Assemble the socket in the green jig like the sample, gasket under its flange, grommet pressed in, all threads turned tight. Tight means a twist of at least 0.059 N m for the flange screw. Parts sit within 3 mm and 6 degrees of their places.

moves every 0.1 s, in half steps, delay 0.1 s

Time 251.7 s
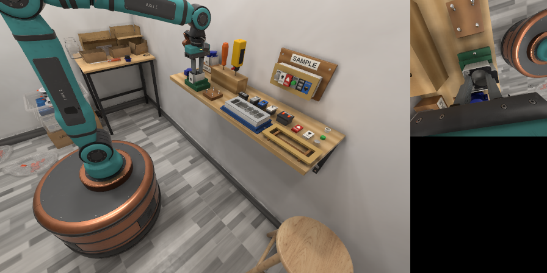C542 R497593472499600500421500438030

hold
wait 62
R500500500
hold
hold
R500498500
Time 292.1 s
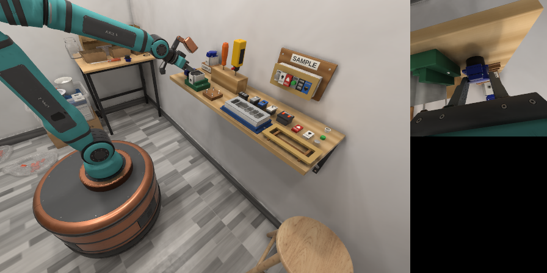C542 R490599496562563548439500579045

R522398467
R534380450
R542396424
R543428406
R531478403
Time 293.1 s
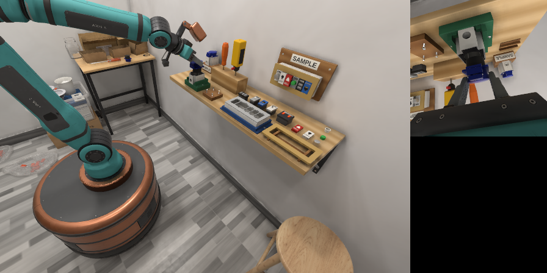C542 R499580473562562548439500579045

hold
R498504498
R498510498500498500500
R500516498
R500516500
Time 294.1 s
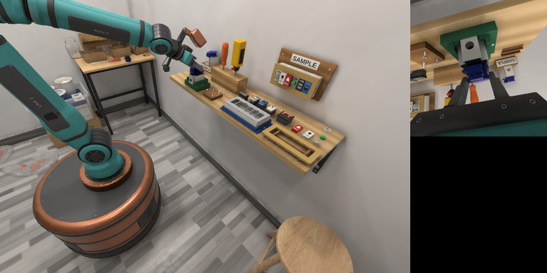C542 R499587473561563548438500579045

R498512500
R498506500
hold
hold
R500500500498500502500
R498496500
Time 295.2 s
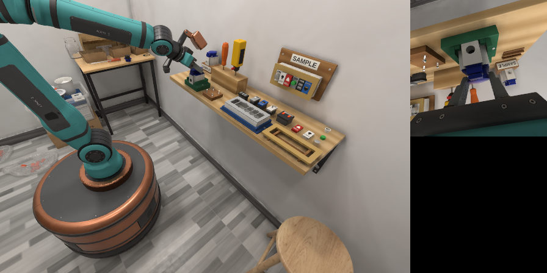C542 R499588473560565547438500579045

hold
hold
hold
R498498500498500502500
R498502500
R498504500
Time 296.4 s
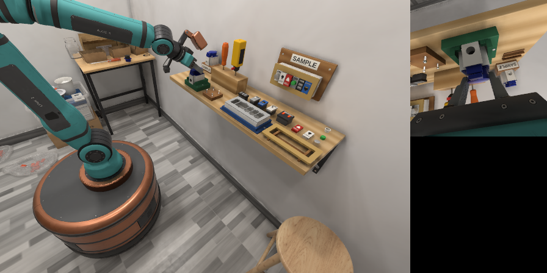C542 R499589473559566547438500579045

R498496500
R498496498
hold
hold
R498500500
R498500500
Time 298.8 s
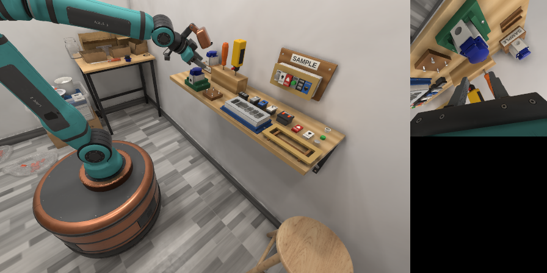C542 R508578466567563540483461590045

R629506402557576531500
R633510398557576531496
R635510396557576531500
R635510396557576531500
R635510396555576531500
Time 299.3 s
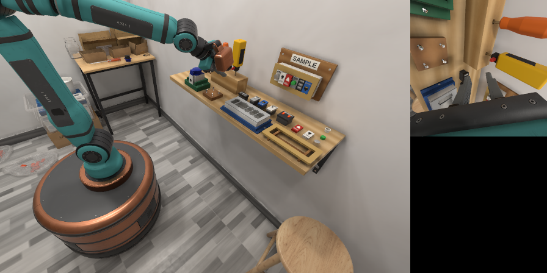C542 R535580445571564528540430559033

R633512396555576531500
R633512396555576531500
R633512398557578531500
R633514398557578531500
R635516400557576531500
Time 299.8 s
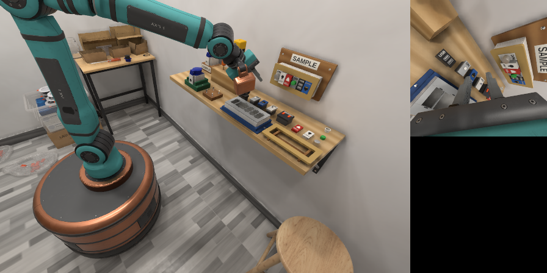C542 R564582423568571517573431495033

R641522403557576531500
R647530405557576531500
R655540407557576531500
R661546410555574531500
R656548415553570529500
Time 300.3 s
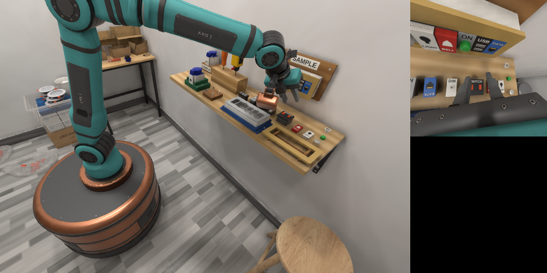C542 R595589401559580513564465431033

R646548425547564526500
R617540442537552520500
R586528458527538513500
R547514478516522507500
R519502489
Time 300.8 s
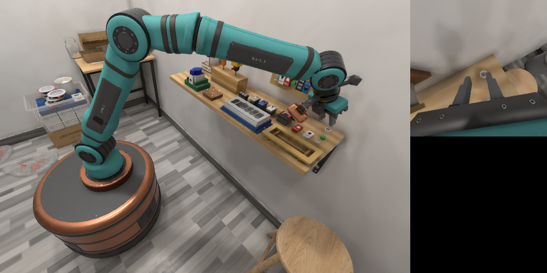C542 R622599387550585516533498406033

hold
hold
hold
R502508502
R504520504500500500497
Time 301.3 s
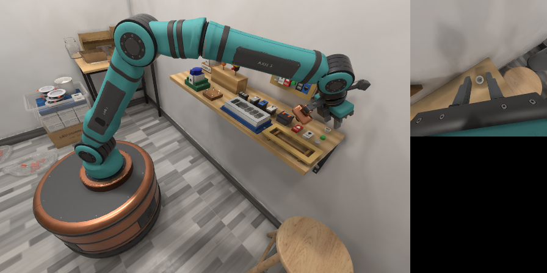C542 R624599386550585516530500405033

R506526504
R504522504
R502512502
hold
hold
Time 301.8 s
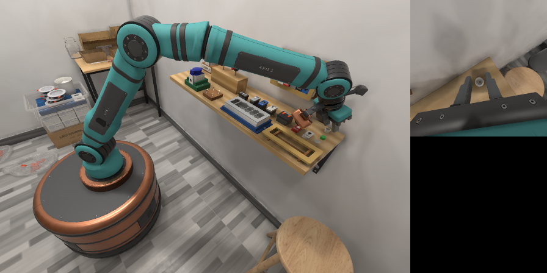C542 R625604387550585516530500405030

R498496502500500498470
hold
hold
hold
hold
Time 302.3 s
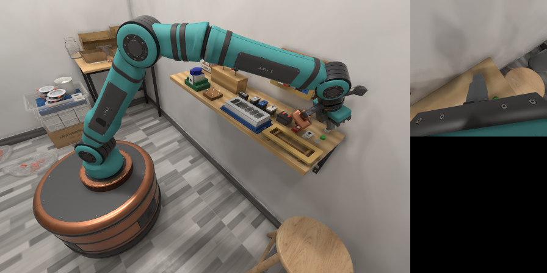C542 R625604387551584516530500405000

hold
hold
hold
R496494502
hold
hold
R498496500500500500530
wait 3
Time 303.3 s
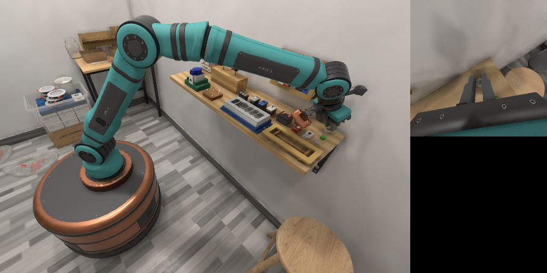C542 R625604387551585516530500405030

hold
hold
R492476500
R488460497
R488460497
R492476500
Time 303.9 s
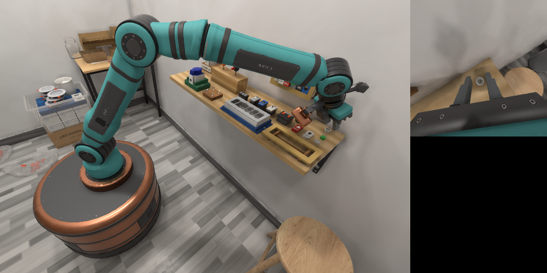C542 R624599386551584516530500405030

hold
hold
hold
R498496500500498500503
R498498500
hold
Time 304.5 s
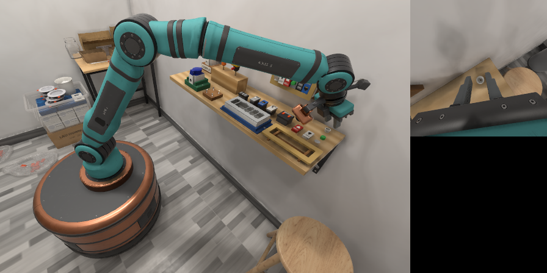C542 R624599386551585517531500405033

hold
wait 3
R500508502
R504520504498502500497
R504526504
R504524504
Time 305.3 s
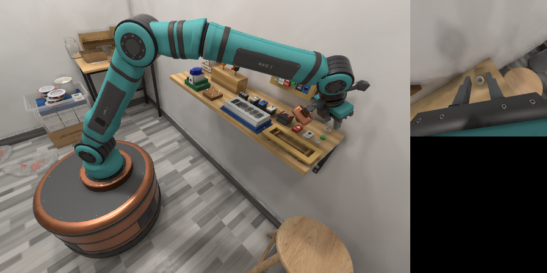C542 R624601387551585516531500405030

R500512502500500500500
hold
hold
R498496500
R498496500500500500470
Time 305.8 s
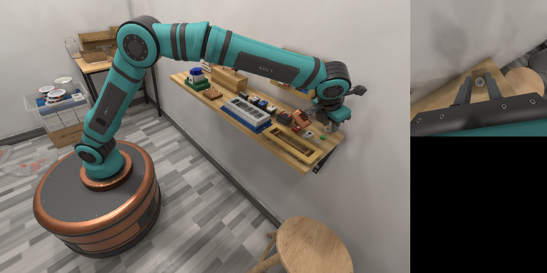C542 R625604387550585516531500405030

hold
hold
hold
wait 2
R498496502500500500530
hold
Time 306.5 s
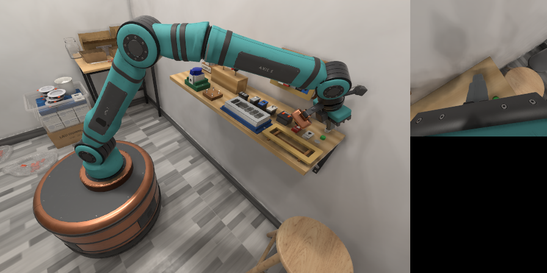C542 R625604387550585516531500405001

hold
hold
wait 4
R494478498
R490462498
R488460497
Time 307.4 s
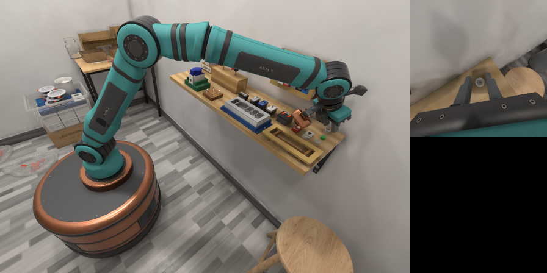C542 R625603387550585516531500405030

hold
hold
hold
R498496500500500500503
hold
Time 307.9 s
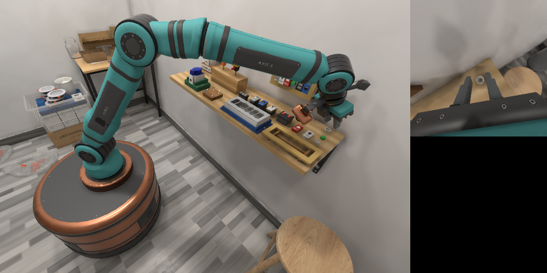C542 R624599386550585516531500405032

hold
hold
R500508502
R504520504500500498497
R506526504
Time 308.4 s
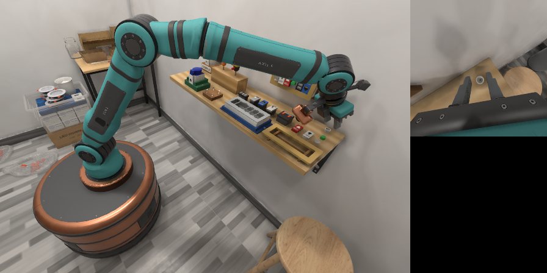C542 R624601386550585516531500405030

R504524504
hold
hold
R498498500
R498496500500500500470
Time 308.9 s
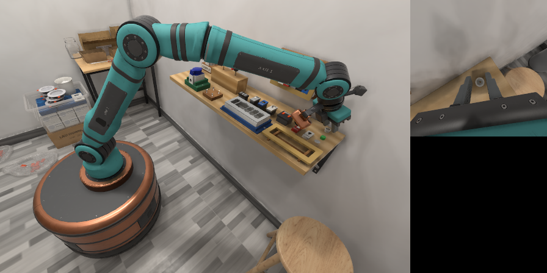C542 R625604387551585516531500405030

hold
hold
hold
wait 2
R498496502500500500530
hold
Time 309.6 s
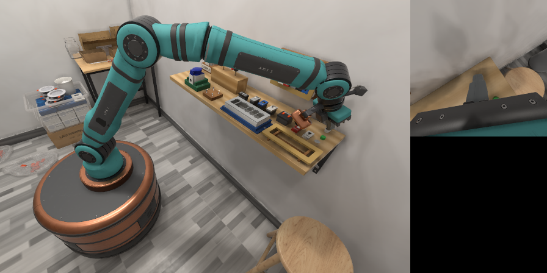C542 R625604387551585516531500405000

hold
hold
hold
hold
R492478498
R488462497
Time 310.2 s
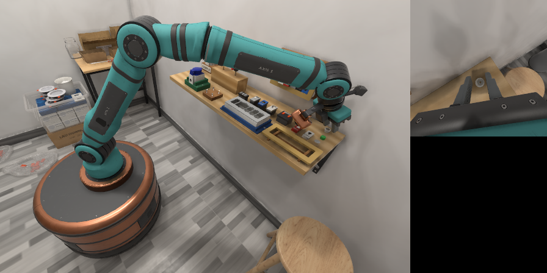C542 R625604387550585516531500405030

R488460497
hold
hold
hold
hold
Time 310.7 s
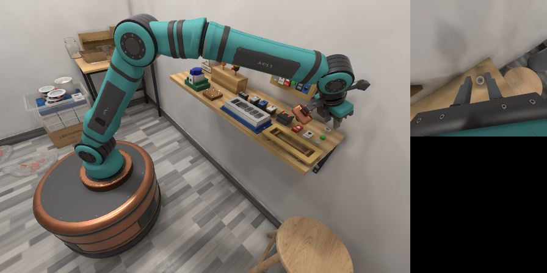C542 R624599386550585516531500405030

R500504502
R502514502
R504524502
R504526502
R502518502
hold
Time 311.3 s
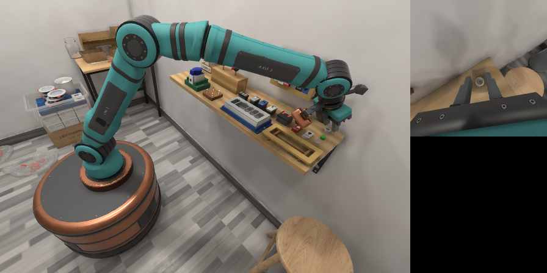C542 R625604387550585516531500405030

hold
hold
R498496502500500500470
hold
hold
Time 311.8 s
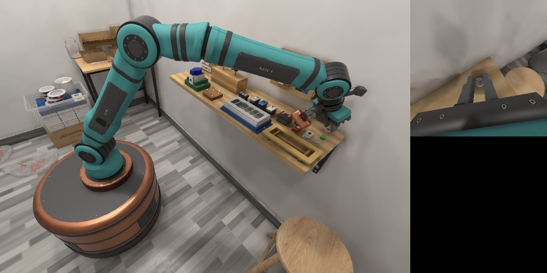C542 R625604387550585516531500405019

R498496500
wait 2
R496478500
R496464500
R496464500
R498478502
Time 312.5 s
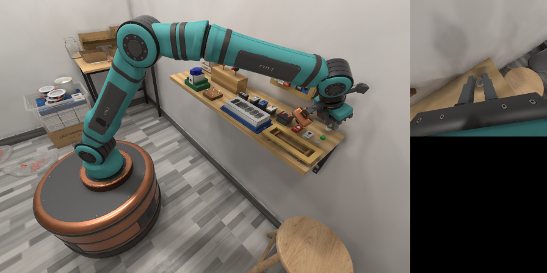C542 R625600387550585516531500405019

hold
R498496502
hold
R492494500498498498500
R474488501492490494500
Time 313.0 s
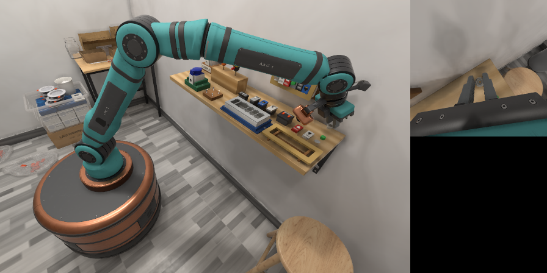C542 R625600387550585516531500405019

R446482503484480489500
R406476505473468481500
R373474508465456474500
R349474509457448468500
R337474510453442468500
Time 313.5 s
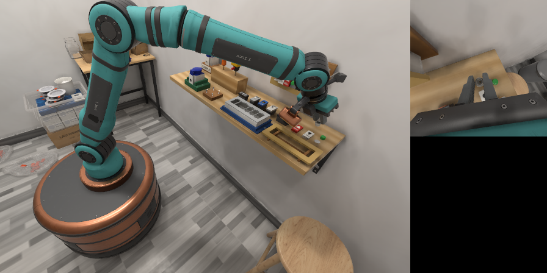C542 R606596388559580514551476418019

R331474512452440466500
R331472514450440466500
R333474514452440466500
R335474514451440468500
R339476512453442468500
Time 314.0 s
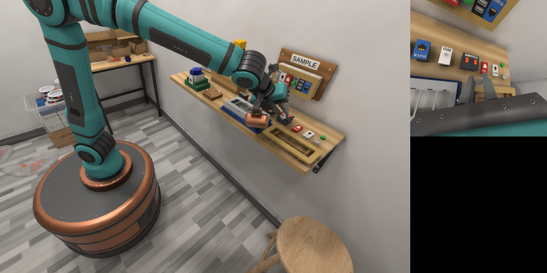C542 R570591391572568516568438461019

R341474512453444468500
R341474514454442466500
R337476518452440466500
R340482530450438466500
R348486545450438466500
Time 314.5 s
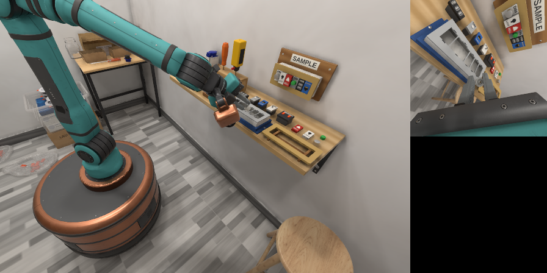C542 R536586395578557527555418515019

R361496563450438466500
R374504580452438464500
R387516603452438464500
R400524621452438464500
R411530636452438466500
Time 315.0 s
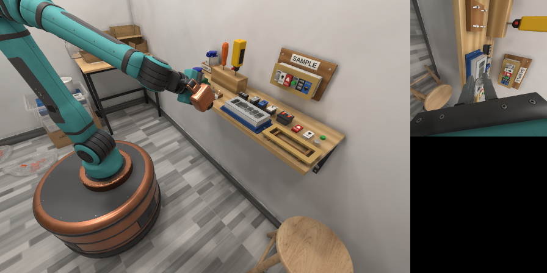C542 R510588414576549542515423562019

R417536644452436466500
R421538648452436466500
R421540650452436466500
R425536645454440466500
R429536635455442468500
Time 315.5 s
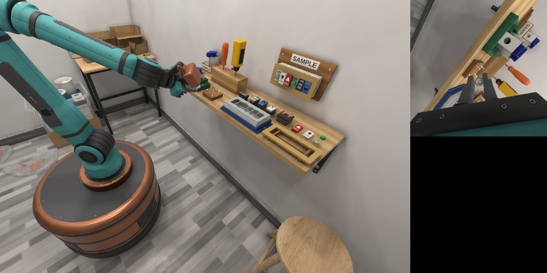C542 R493596445566550557465453581019

R441530611463452474500
R454522586473462479500
R469514555483476487500
R485506527
hold
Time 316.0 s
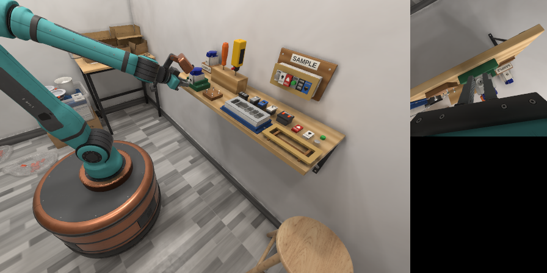C542 R484601462558553562440476576019

R500498502500498500500
hold
hold
R502498502498498498500
R504498504496498496500
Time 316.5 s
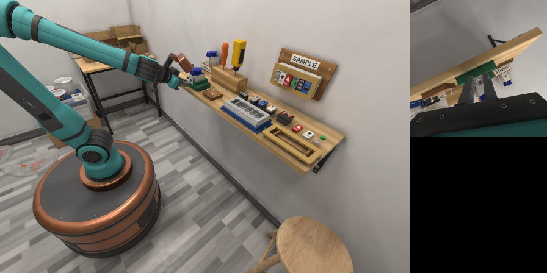C542 R484601463557553563439477576019

R508498506496496496500
R510498506498496496500
R510498506
R510498506500500498500
R512498509
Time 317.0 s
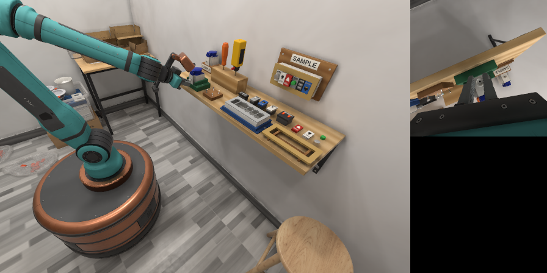C542 R486601464557552563437479575019

R514500511
R515502513
R515506515
R515510515
R517510517
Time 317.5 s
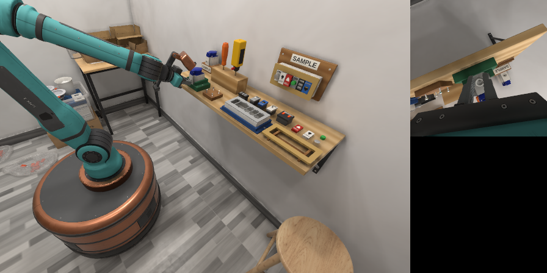C542 R487600465558552563437479575019

hold
hold
R512506509
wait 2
R508504504
R504502502
R500502498
R498500496
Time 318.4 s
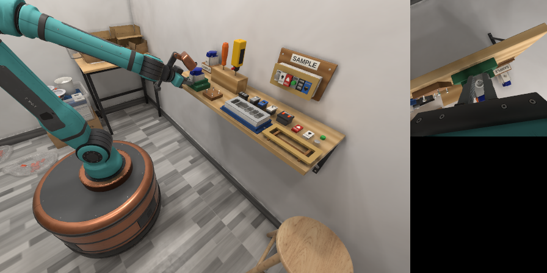C542 R488601466558552563437480575019

R498500496
hold
R498498498
hold
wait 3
R498498498
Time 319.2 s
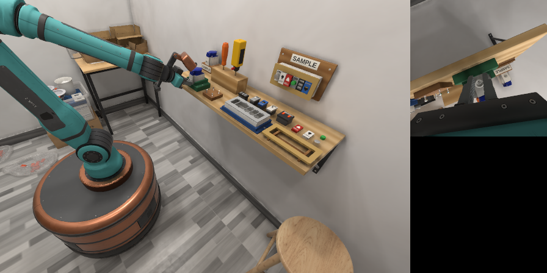C542 R488601465558552563437480575019

hold
hold
R498498498500500500511
hold
hold
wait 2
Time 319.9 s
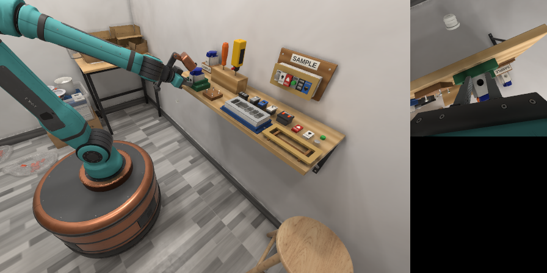C542 R488601465558552563437479575030

hold
hold
hold
hold
hold
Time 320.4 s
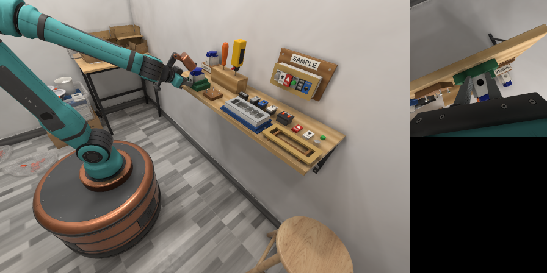C542 R488601465558552563437479575030

hold
hold
hold
hold
hold
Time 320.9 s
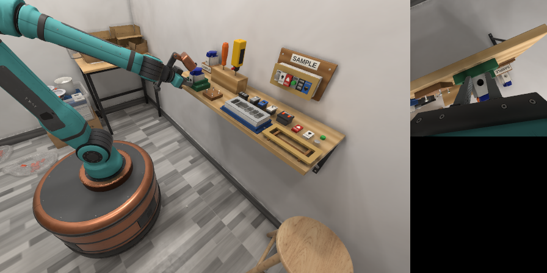C542 R488601465558552563437479575030

hold
hold
hold
R477494481500502500500
R458490466502506504500
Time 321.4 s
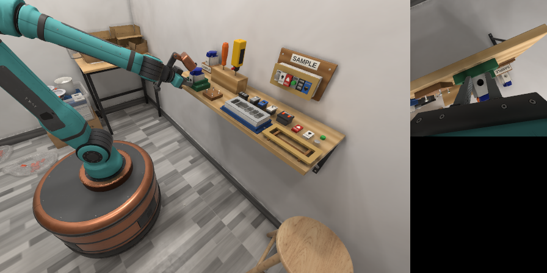C542 R487601465558553563437479575030

R450490458505520512500
R460494462509536524500
R473502471509544530500
R481502475509544530500
R483502477509542528500
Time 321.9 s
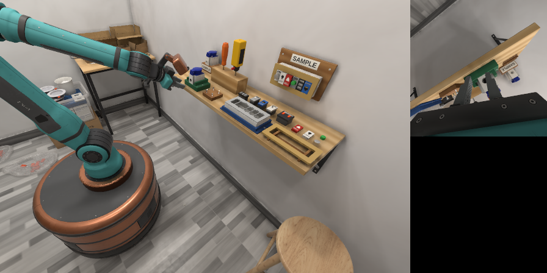C542 R479600457562559552460467585030

R483502479511542529500
R481502479511542529500
R481504479509542528500
R481504479509542528500
R481504479509542528500
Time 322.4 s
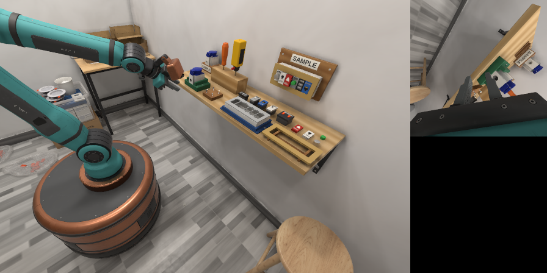C542 R475601453563569537495456589030

R477504475512548533500
R473506473514558539500
R467506468516566545500
R464508466516574551500
R458508464517580555503
